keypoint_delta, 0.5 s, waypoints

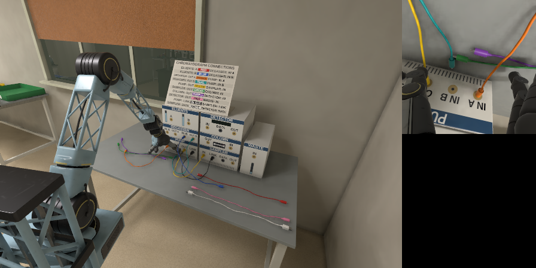R -199 720 1156, 24 90 36, -95 14 27, 152, tips 0 -93 176, 30 125 157, 0 91 178, -30 124 157. Base. Camera 774, 2 45 89, 100 -4 0

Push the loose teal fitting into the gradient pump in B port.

R503501509501500500501500500t500500500i500500500m500501500r500499500 B500500500
